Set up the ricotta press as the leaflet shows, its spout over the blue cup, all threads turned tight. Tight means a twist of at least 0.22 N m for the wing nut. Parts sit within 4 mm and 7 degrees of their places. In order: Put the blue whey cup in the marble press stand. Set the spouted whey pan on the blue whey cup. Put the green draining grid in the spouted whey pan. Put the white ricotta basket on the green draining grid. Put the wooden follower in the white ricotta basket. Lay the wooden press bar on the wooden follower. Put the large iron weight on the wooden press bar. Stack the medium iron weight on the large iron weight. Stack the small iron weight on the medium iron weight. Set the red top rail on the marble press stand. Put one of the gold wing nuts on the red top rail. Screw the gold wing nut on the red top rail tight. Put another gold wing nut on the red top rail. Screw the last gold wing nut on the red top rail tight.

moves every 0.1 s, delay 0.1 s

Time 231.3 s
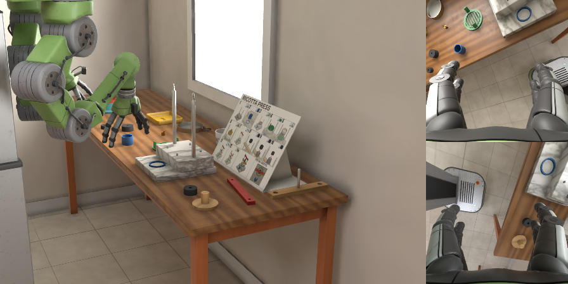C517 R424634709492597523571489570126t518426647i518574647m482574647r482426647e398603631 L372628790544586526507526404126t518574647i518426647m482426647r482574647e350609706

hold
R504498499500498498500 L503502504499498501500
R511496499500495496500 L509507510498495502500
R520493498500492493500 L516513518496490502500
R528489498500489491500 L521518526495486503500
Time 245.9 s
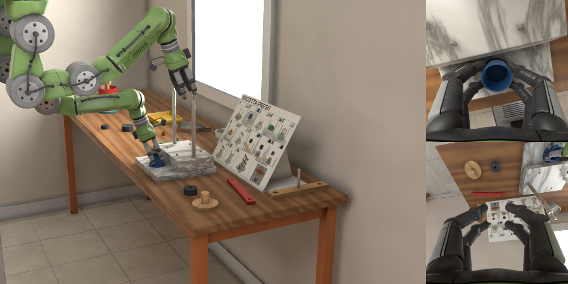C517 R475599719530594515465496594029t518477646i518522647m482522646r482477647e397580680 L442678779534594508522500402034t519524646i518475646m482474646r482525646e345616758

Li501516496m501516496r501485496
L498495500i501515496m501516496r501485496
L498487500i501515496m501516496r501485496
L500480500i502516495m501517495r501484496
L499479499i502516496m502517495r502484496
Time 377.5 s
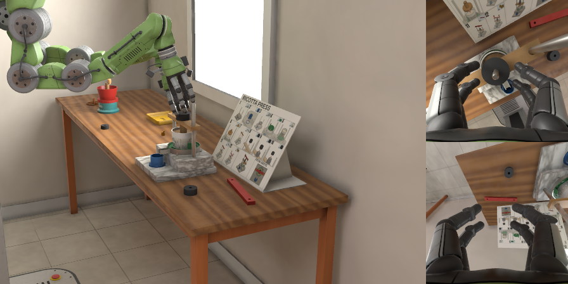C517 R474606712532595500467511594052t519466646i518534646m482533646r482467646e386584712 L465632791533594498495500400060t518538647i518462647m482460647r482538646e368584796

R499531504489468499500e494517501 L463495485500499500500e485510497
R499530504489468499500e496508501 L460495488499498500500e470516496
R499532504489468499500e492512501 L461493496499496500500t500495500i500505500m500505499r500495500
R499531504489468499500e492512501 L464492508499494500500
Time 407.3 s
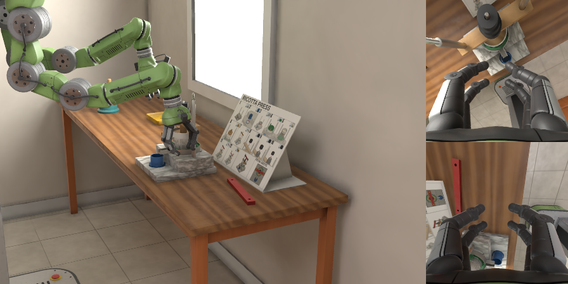C517 R472648707518598500412516455040t518472647i518528647m482528646r482473646e384599710 L439617792522598500488503401025t518520646i518479646m482479646r482523647e356585796

R501548500501510510500e511503500 L469495549506511494500t500499500i500502500r500498500e470520516
R501543500501509509500 L471494550507513495500t500494499i500508498m500508498r500493498
R500533500500506508500 L473494551508515497500t500499500i500502500m500502500r500498500
R500522500500504505500 L475493552509516499500t500495498i500508497m500508497r500491497
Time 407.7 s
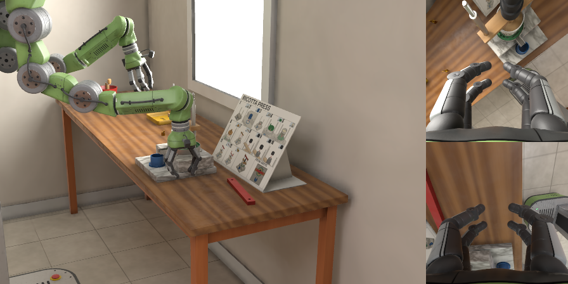C517 R472668708503600500405503468040t518472647i518528647m482528646r482473646e392601710 L427615811531595503472512405017t518517646i518484646m482484646r482518646e342593802

R500511500500502502500 L476492552510516501500t500502501i500497501m500497501r500501501
Re503499500 L477491551510516503500i500497501e497502515
L478491550510517504500
L479490549510517504500
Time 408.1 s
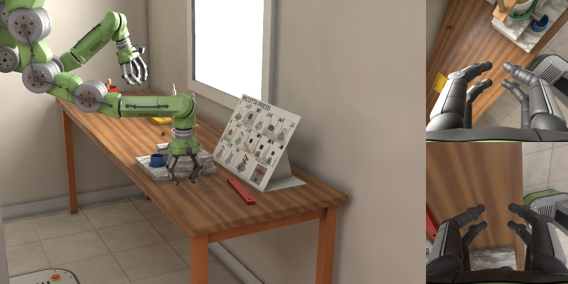C517 R472672707499600500404500471040t518472647i518528647m482528646r482473646e396601710 L418612832531595508450524416019t518518647i518483646m482483646r482517646e337595808

L477490549510516504500e495491514
Re501497500 L476489549510516504500e494488514
Re501500500 L475489549510516505500e495488514
L475489550510517505500
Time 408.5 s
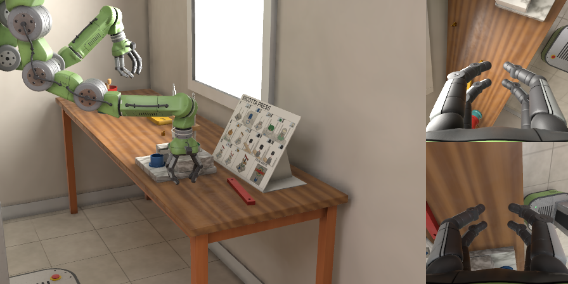C517 R472672707500600500404500471040t518472647i518528647m482528646r482473646e396600710 L409607853529595514431531435020t518518647i518482646m482482646r482518647e335592814

L475488550510516505500
L475488549509516505500
L475488547509515506500
L477489543508514505500
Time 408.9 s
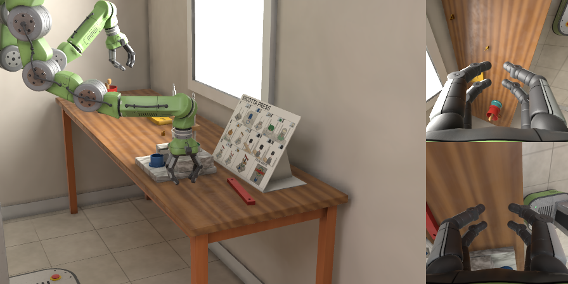C517 R472672707500600500404500471040t518472647i518528647m482528646r482473646e396600710 L399603874526595519415532457020t518518647i518482646m482482646r482518647e334589821

L481491533507511504500
L487493522505507503500
L493495511503503502500
hold
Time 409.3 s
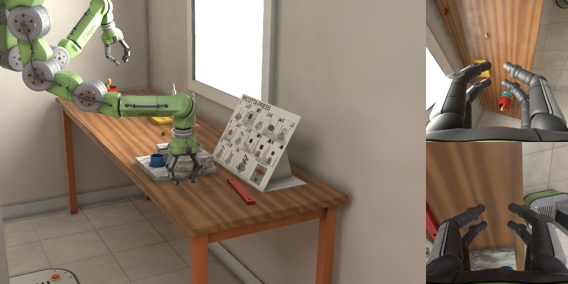C517 R472672708500600500404500471040t518472647i518528647m482528646r482473646e396600710 L392599887524594524409530472020t518518647i518482646m482482646r482518647e334588828

hold
L499500499
hold
hold
R498499501
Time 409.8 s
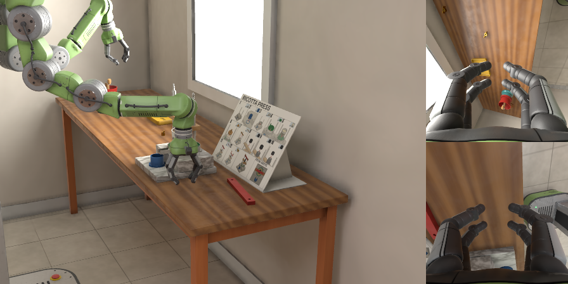C517 R472672707500600500404500471040t518472647i518528647m482528646r482473646e396600710 L392600887523594524409530472020t518518647i518482646m482482646r482518647e334588828

hold
hold
R499499500
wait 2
B502500500
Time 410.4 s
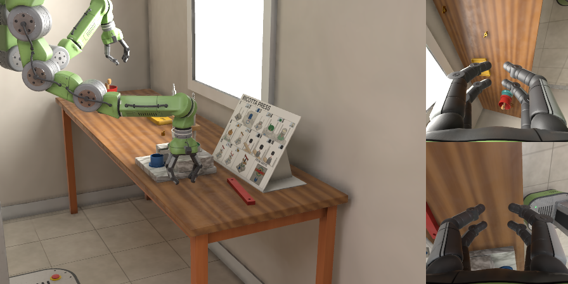C517 R472672708500600500404500471040t518472647i518528647m482528646r482473646e395600710 L392600887523594524409530472020t518518647i518482646m482482646r482518647e334588828

B509498500
L500500500 B520496500
B531494499
B540492499
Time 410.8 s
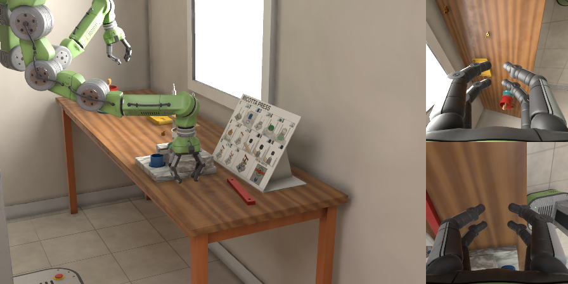C517 R476671709500600500404500471040t518472647i518528647m482528646r482473646e399600711 L396599888524594524409530472020t518518647i518482646m482482646r482518647e338588830

B546491499
B550490499
L499499499 B553490498
B552489499
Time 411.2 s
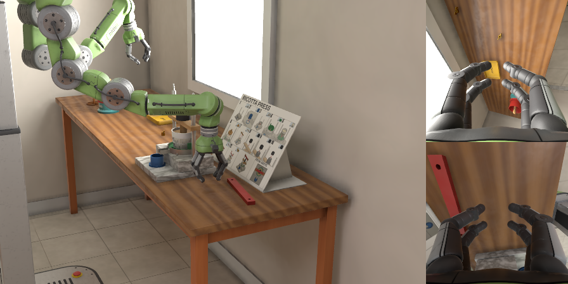C517 R497672714500600500404500471040t518472647i518528647m482528646r482473646e417600716 L418600894523594524408530473020t518518647i518482646m482482646r482518647e356588835

B549490499
B544491499
B538493499
B529494499
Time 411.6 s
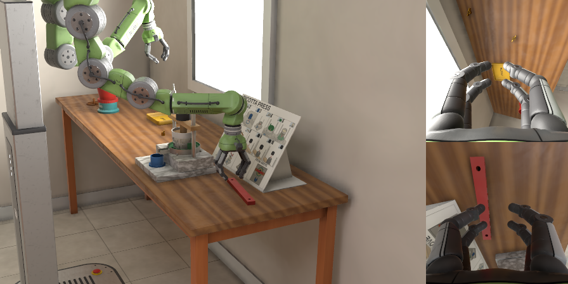C517 R516672719500600500404500471040t518472647i518528647m482528646r482473646e437600721 L437600898524594524408530473020t518518647i518482646m482482646r482518647e376588840

B518496500
B508498500
R496497499
hold
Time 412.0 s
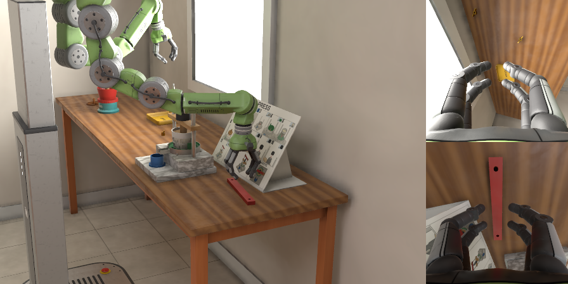C517 R523672721500600500404500471040t518472647i518528647m482528646r482473646e445601723 L444600900523594524408530473020t518518647i518482646m482482646r482518647e385588842

hold
hold
hold
hold
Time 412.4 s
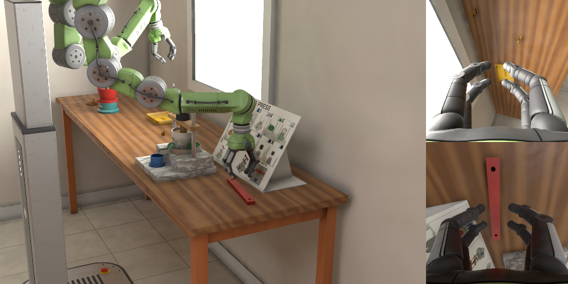C517 R522672720500600500404500471040t518472647i518528647m482528646r482473646e445600723 L443599900524594524408530473020t518518647i518482646m482482646r482518647e385588842

hold
hold
hold
hold
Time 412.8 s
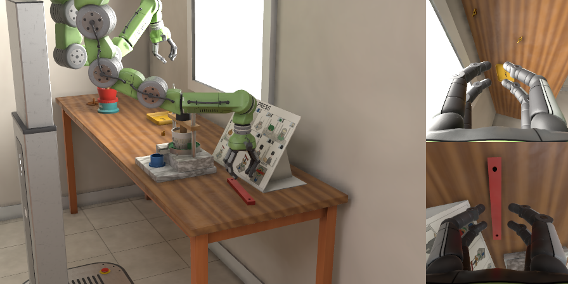C517 R522672720500600500404500471040t518472647i518528647m482528646r482473646e445600723 L443599900524594524408530473020t518518647i518482646m482482646r482518647e385588842

hold
hold
hold
hold
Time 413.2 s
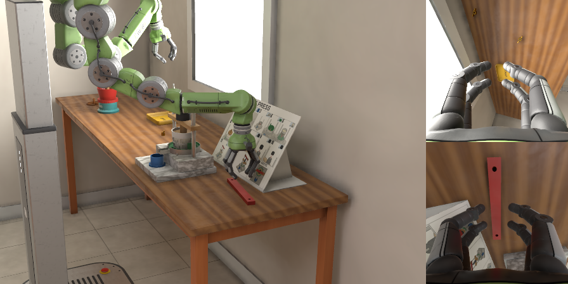C517 R522672720500600500404500471040t518472647i518528647m482528646r482473646e445600723 L444600900524594524408530473020t518518647i518482646m482482646r482518647e385588842

hold
hold
hold
hold
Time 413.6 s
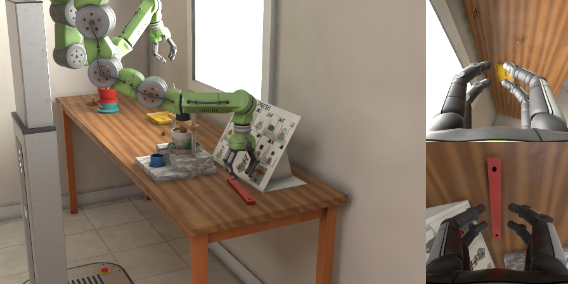C517 R522672720500600500404500471040t518472647i518528647m482528646r482473646e445600723 L443599900524594524408530473020t518518647i518482646m482482646r482518647e385588842

hold
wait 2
R499507501e502507501
R500516502
R500524503
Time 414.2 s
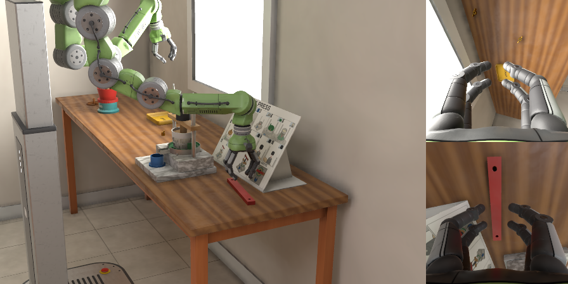C517 R522674721500600500404500471040t518472647i518528647m482528646r482473646e445601723 L443600900524594524408530473020t518518647i518482646m482482646r482518647e385588842

R501525503
R499525502
R499520500
R499515500
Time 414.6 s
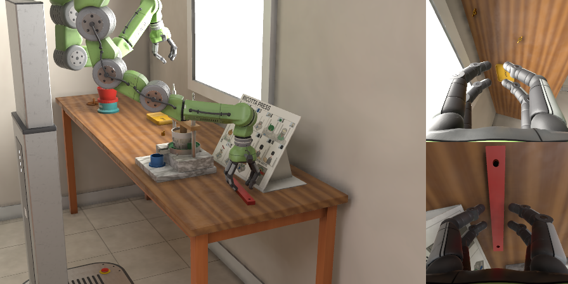C517 R523685722499600500404499471040t518472647i518528647m482528646r482473646e448604724 L444600900524594524408530473020t518518647i518482646m482482646r482518647e385588842

R499510500
R498506500
hold
R499500499
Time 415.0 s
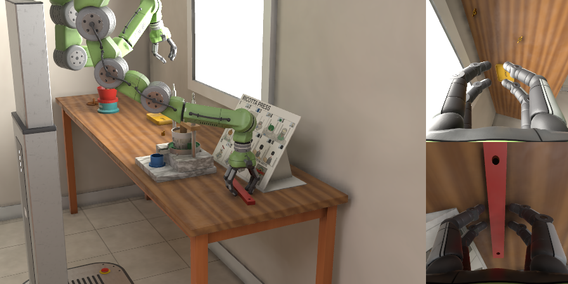C517 R523688722500600500404500471040t518472647i518528647m482528646r482473646e448605724 L443600900524594524408530473020t518518647i518482646m482482646r482518647e385588842

Rt500503500i500497500m500498500r500502500
Rt500506500i500495500m500495500r500505500
hold
Rt500506500i500495500m500495500r500505500
Rt500506500i500495500m500495500r500505500
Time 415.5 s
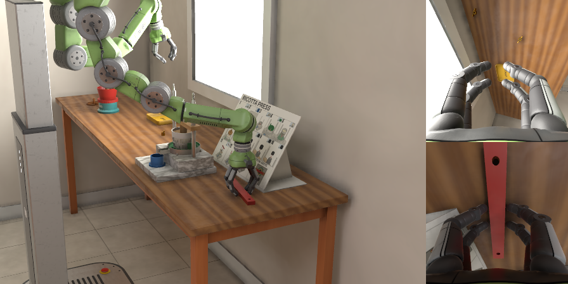C517 R523688722500600500404500471032t518477647i518524647m482524646r482476646e448605724 L443600900524594524408530473020t518518647i518482646m482482646r482518647e385588842

Rt500506500i500495500r500505500
Rt500501500i500499500m500499500r500505500
Rt500505498i500494498m500494498r500505498
Rt500514494i500481493m500481493r500517493
Rt500522490i500470486m500470486r500528486
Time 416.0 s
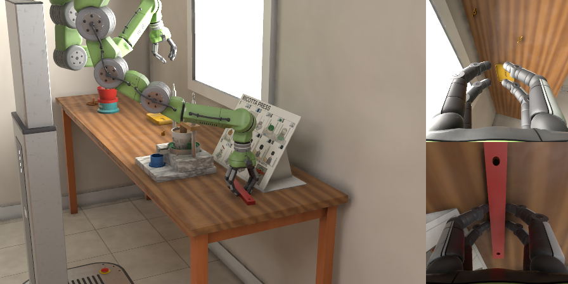C517 R523688722500600500404500471025t518480647i518521647m482522647r482480647e448605724 L443600900524594524408530473020t518518647i518482646m482482646r482518647e385588842

Rt500523489i500467484m500468484r500530485
hold
Rm500469485
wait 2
R499490500
R499481500
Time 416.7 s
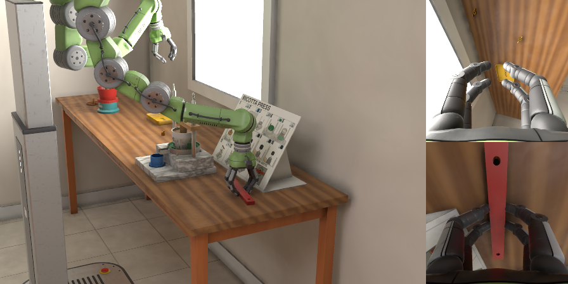C517 R523689722500600500404500471022t518482646i518520646m482520646r482482646e448605724 L443600900524594524408530473020t518518647i518482646m482482646r482518647e385588842

R499475498500500499500
R498474496500499497500
R496471491499498495500
R494468486498497493500
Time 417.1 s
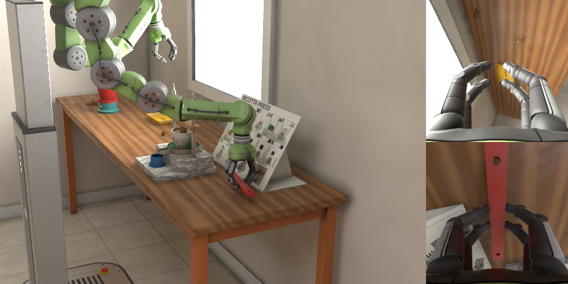C517 R523680721502600500404502471022t518482646i518520646m482520646r482482646e445605724 L444600900524594524408530473020t518518647i518482646m482482646r482518647e385588842

R493463479497496490500
R491458473497495488500
R490456470497494488500
R490456470496494490500
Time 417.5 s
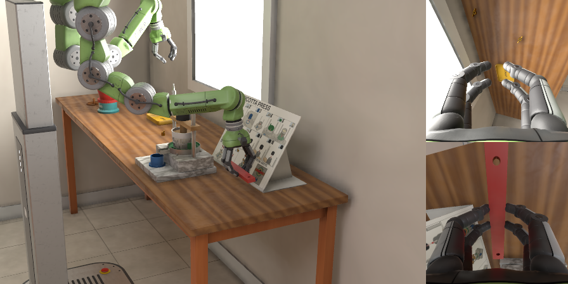C517 R520665713516599497407514465022t518482646i518520646m482520646r482482645e433606722 L443600900524594524408530473020t518518647i518482646m482482646r482518647e385588842

R492458472496494492500
R493462474496495493500
R494471480497496494500
R495480486497498496500
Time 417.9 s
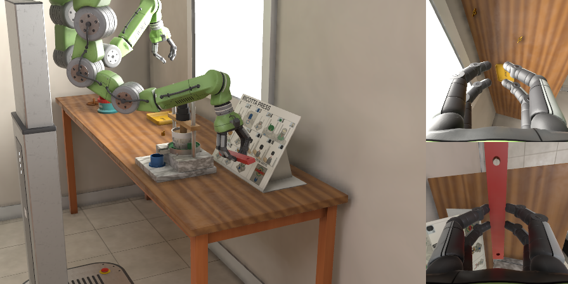C517 R517647701530595494413524457022t518482646i518520646m482520646r482482645e425605720 L443600900524594524408530473020t518518647i518482646m482482646r482518647e385588842

R497489492
hold
hold
hold
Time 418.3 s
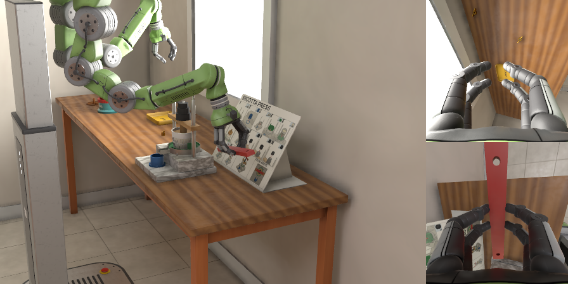C517 R516642697533594492415526455022t518482646i518520646m482520646r482482645e423604720 L443600900524594524408530473020t518518647i518482646m482482646r482518647e385588842

hold
B497505500
B492514500
B486524500
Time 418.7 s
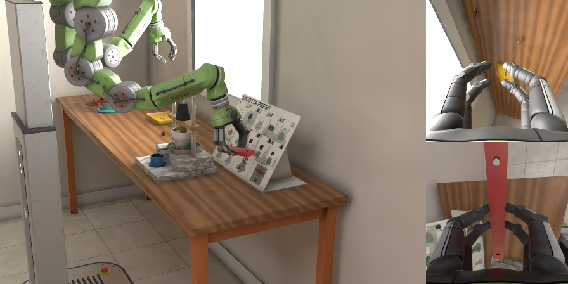C517 R516643697533594492415526455022t518482646i518520646m482520646r482482645e423604720 L443600900524594524408530473020t518518647i518482646m482482646r482518647e385588843

R495495503 B481534500
B475542501
B471550501
B468554500
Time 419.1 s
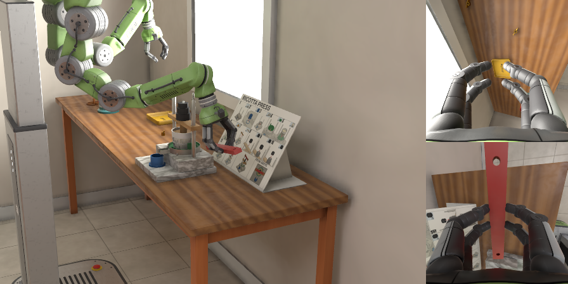C517 R504642706533594492415526455022t518482646i518520646m482520646r482482645e410604728 L431599908523594524408530473020t518518647i518482646m482482646r482518647e372588851

B467558500
B465559500
B465560501
B467557500
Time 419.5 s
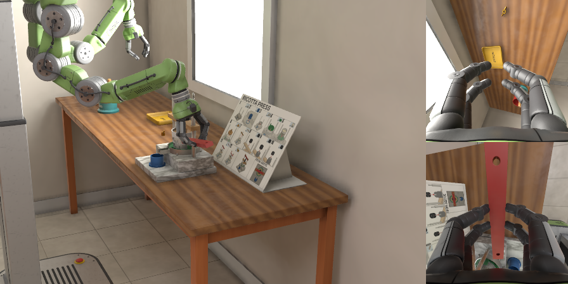C517 R481642721533594492415526455022t518482646i518520646m482520646r482482645e387604743 L407599924524594524408530473020t518518647i518482646m482482646r482518647e349588866

B469554500
B472549500
B476541501
B481533501
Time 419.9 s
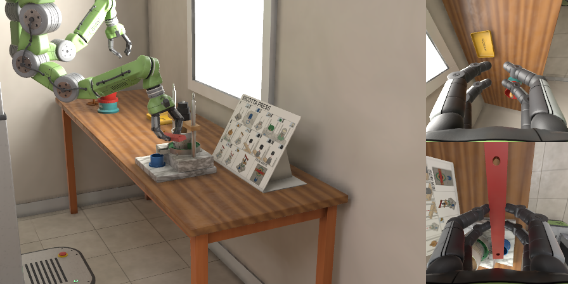C517 R458642736533594492415526454022t518482646i518520646m482520646r482482645e366604758 L385600939524594524409530473020t518518647i518482646m482482646r482518647e327588880

B486523500
B492514500
hold
hold
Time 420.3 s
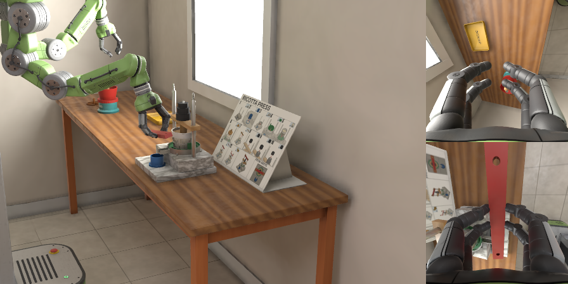C517 R448642743533594492415526454022t518482646i518520646m482520646r482482645e356604764 L374600945524594524409530473020t518518647i518482646m482482646r482518647e317588887

hold
hold
hold
hold
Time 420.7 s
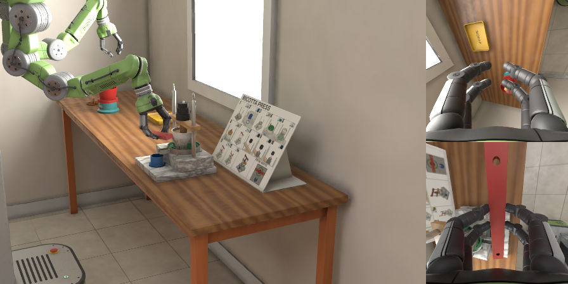C517 R449643742533594492415526454022t518482646i518520646m482520646r482482645e355604764 L375600945523594524408530473020t518518647i518482646m482482646r482518647e317588887

hold
hold
hold
R501492507501500501500
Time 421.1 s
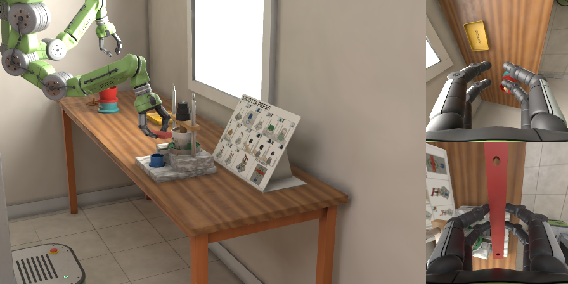C517 R448642743533594492415526454022t518482646i518520646m482520646r482482645e355604765 L374600945524594524409530473020t518518647i518482646m482482646r482518647e317588887

R501482516501500502500
R503471527502500503500
R503465533502499505500
R505461538503499506500
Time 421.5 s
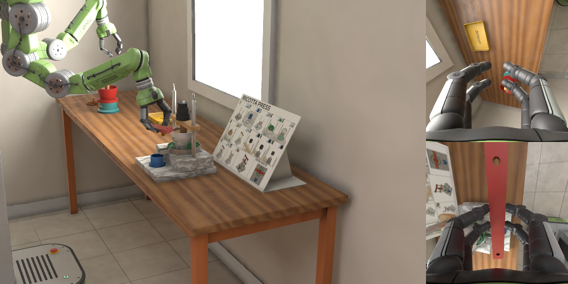C517 R449636748531595493414525455022t518482646i518520646m482520646r482482645e358601765 L375600945524594524408530473020t518518647i518482646m482482646r482518647e317588887

R506460539503500507500
R508460540503500509500
R509460540503499511500
R510462540503499512500
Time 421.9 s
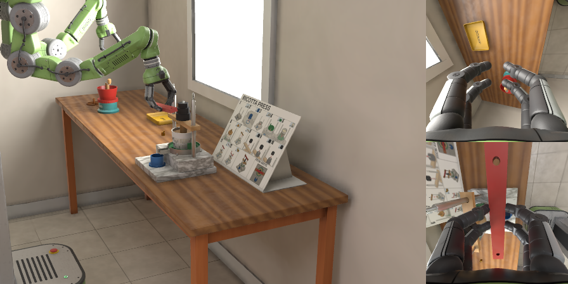C517 R452620765521598497412518455022t518482646i518520646m482520646r482482645e368590769 L375600945524594524409530473020t518518647i518482646m482482646r482518647e317588887

R512466540502500513500
R515474535501500511500t500521491
R517483529501500508500
R515494520501500504500e523481509
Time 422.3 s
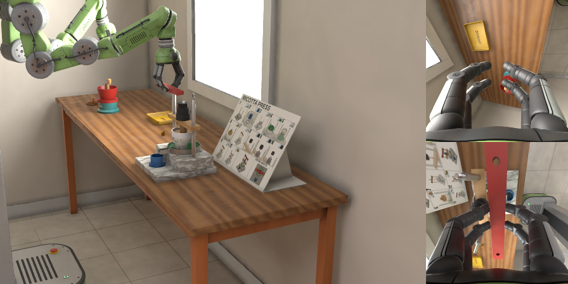C517 R457607781504600499411503455022t518482646i518520646m482520646r482482645e382571775 L375600945524594524409530473020t518518647i518482646m482482646r482518647e317588887

R512500511e516491506
R507502505e509499503
R502501501e506502501
R500500500e503502500
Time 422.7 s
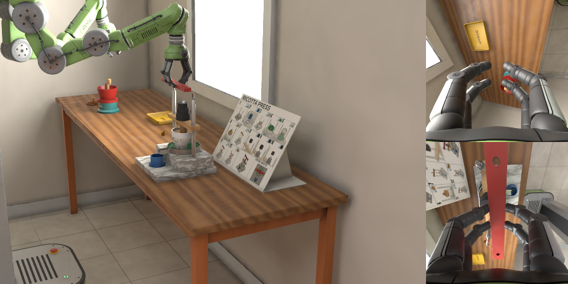C517 R463606787499600500411499455022t518482646i518520646m482520646r482482646e389565777 L375600945524594524409530473020t518518647i518482646m482482646r482518647e316588887

Re502501500
hold
hold
R499499499
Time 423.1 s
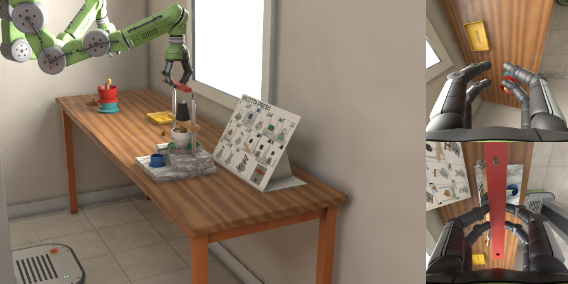C517 R463606788500600500411500455022t518482646i518520646m482520646r482482646e389566778 L375600945524594524409530473020t518518647i518482646m482482646r482518647e317588887

hold
hold
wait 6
R504499502
R509500505500500501500
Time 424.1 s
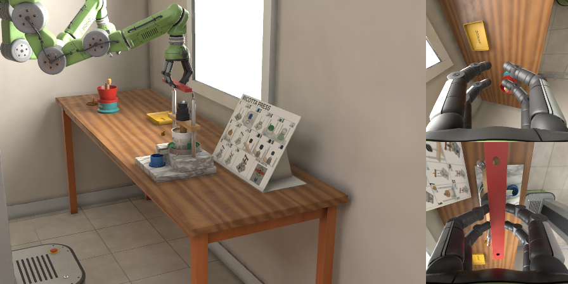C517 R463606787500600500411500455022t518482646i518520646m482520646r482482646e389566777 L375600945524594524409530473020t518518647i518482646m482482646r482518647e317588887

R512500506
R511500505499500500500
R508502504
R503503502
